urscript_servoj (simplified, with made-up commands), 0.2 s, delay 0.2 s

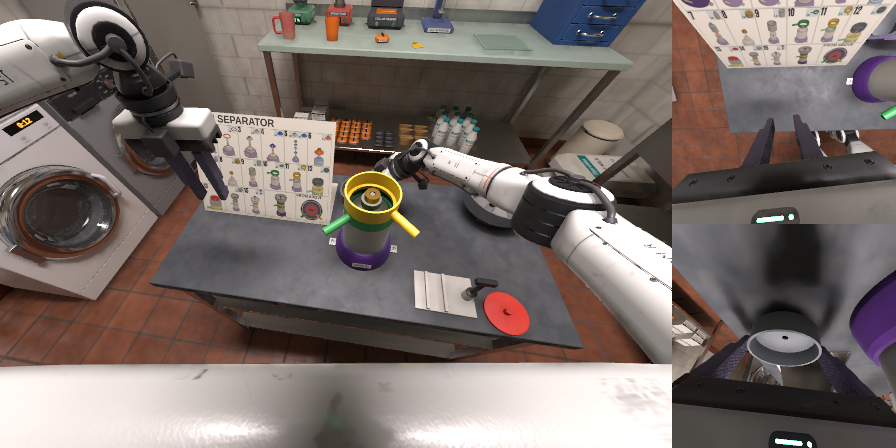R joints 69 16 -92 36 -61 45 -61, 674 -78 36, 28 55 -79, -89 45 0, 123. L joints 94 51 -85 101 -87 97 -132, 468 256 249, 1 0 -100, -3 -100 0, 35. Torso joints 350. Base. Camera 143 0 588, 58 0 -81, 0 -100 0
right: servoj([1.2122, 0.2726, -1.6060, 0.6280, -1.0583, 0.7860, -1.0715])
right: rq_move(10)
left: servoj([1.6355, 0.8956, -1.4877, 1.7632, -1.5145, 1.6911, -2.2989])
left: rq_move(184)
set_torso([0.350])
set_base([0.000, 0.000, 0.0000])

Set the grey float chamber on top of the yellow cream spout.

right: servoj([1.3692, 0.3842, -1.6953, 0.8620, -1.0680, 0.7984, -0.8834])
right: rq_move(28)
left: servoj([1.6344, 0.8960, -1.4883, 1.7637, -1.5155, 1.6897, -2.2989])
set_base([0.000, 0.000, 0.0003])
